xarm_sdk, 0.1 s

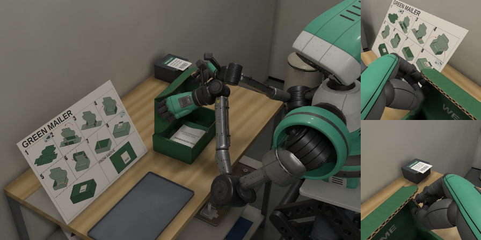R 597 -109 993, 68 21 -70, 39 -92 10, 0, tips 19 43 123, 25 61 128, 4 52 125, -12 47 120, -28 49 110. L 590 99 1000, 69 -22 -69, -40 -91 -11, 0, tips 19 -45 122, 20 -63 127, 4 -55 124, -12 -52 120, -28 -53 109. Base. Camera -186 1189 1954, 44 -67 -60, -84 -54 -1
right.set_servo_cartesian([596.5, -109.3, 992.6, 172.1, -44.8, 28.6])
right.set_gripper_position(0)
right.move_thumb(19.0, 43.1, 123.3)
right.move_index(24.6, 60.8, 128.2)
right.move_middle(3.8, 52.4, 124.7)
right.move_ring(-12.1, 47.3, 119.6)
right.move_little(-28.0, 49.5, 109.5)
left.set_servo_cartesian([590.3, 98.8, 999.8, -171.0, -45.9, -29.9])
left.set_gripper_position(0)
left.move_thumb(19.5, -45.0, 122.0)
left.move_index(19.8, -62.7, 126.6)
left.move_middle(3.7, -55.3, 124.0)
left.move_ring(-12.3, -52.3, 120.0)
left.move_little(-27.7, -52.6, 108.5)
base.move(0.0, 0.0, 0.0)

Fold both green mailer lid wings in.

right.set_servo_cartesian([572.7, -99.9, 979.3, 167.9, -49.4, 34.2])
right.move_thumb(15.7, 61.8, 114.5)
right.move_index(19.7, 36.7, 119.1)
right.move_middle(4.3, 48.7, 122.5)
right.move_ring(-12.1, 48.3, 120.5)
right.move_little(-27.9, 49.4, 109.5)
left.set_servo_cartesian([567.9, 90.2, 986.5, -166.8, -50.4, -35.6])
left.move_thumb(15.4, -59.5, 115.2)
left.move_index(19.6, -41.0, 118.8)
left.move_middle(4.1, -52.3, 122.4)
left.move_ring(-12.3, -52.1, 119.9)
left.move_little(-27.7, -52.7, 108.5)
base.move(-0.1, 0.0, 0.0)
